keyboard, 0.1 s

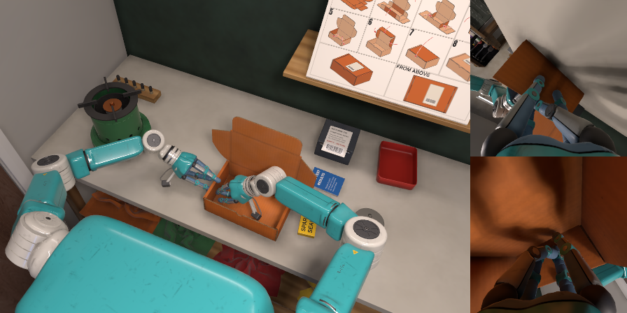R -21 1060 655, -60 75 27, -76 -64 9, 0, tips 0 10 114, 18 0 131, 0 15 130, -20 0 131. L -67 1042 685, 80 47 -37, -41 88 22, 4, tips 0 -25 109, 18 0 131, 0 -43 132, -19 0 131. Base. Camera 1945, 1 80 60, 100 -1 0

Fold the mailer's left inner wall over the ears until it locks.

R> d2 s1 L> f1 x4 index 2 0 0 ring 2 0 0
